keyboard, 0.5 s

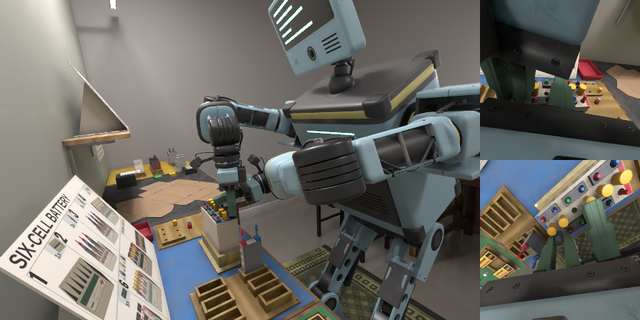R -45 259 570, 0 100 0, -3 0 100, 14. L -88 250 619, -95 22 -21, -21 0 98, 0. Base. Camera 408, -2 22 98, 100 10 0

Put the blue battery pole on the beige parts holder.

R> r6 w1 q13 x14
